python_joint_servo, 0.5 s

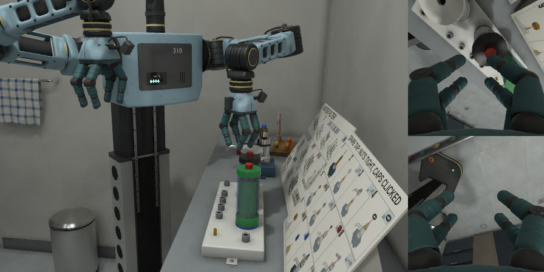R joints 131 79 -105 125 111 -106 111, 352 -303 350, -1 0 -100, 45 -89 0, 56, tips 19 -36 131, 19 36 131, -19 36 131, -19 -36 131. L joints 101 23 -101 100 -81 82 75, 436 33 219, 0 0 -100, 100 1 0, 27, tips 19 22 131, 19 -21 131, -19 -21 131, -19 21 131. Torso joints 785. Base. Camera 1124 -582 464, -79 57 -24, 59 81 0
right.servo_j([2.283, 1.374, -1.840, 2.179, 1.937, -1.847, 1.941])
right.gripper.move(0.056)
right.move_thumb(0.019, -0.036, 0.131)
right.move_index(0.019, 0.036, 0.131)
right.move_middle(-0.019, 0.036, 0.131)
right.move_ring(-0.019, -0.036, 0.131)
left.servo_j([1.770, 0.402, -1.768, 1.742, -1.409, 1.426, 1.317])
left.gripper.move(0.027)
left.move_thumb(0.019, 0.022, 0.131)
left.move_index(0.019, -0.021, 0.131)
left.move_middle(-0.019, -0.021, 0.131)
left.move_ring(-0.019, 0.021, 0.131)
torso.move(0.785)
base.move(0.000, 0.000, 0.000)

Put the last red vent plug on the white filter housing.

right.servo_j([2.284, 1.372, -1.839, 2.182, 1.938, -1.847, 1.945])
right.gripper.move(0.057)
right.move_index(0.019, 0.037, 0.131)
right.move_ring(-0.019, -0.037, 0.131)
left.servo_j([1.831, 0.602, -1.742, 1.934, -1.378, 1.469, 1.319])
left.move_ring(-0.019, 0.020, 0.131)
